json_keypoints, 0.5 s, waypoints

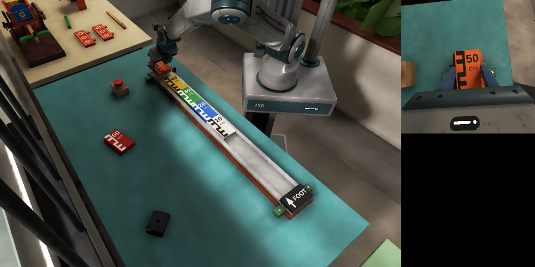R -9 -494 66, -39 -34 -86, -67 75 0, 55. Base. Camera 998 -218 785, -65 -6 -75, -9 100 -1
{"arm": {"points": [37.2, -452.5, 169.0, 15.8, -521.7, 66.3, -34.1, -465.8, 66.3]}, "base": [0.0, 0.0, 0.000]}

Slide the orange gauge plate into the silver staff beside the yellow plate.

{"arm": {"points": [50.5, -442.8, 152.8, 25.9, -508.6, 50.3, -17.4, -460.2, 50.2]}, "base": [0.1, -0.1, -0.001]}
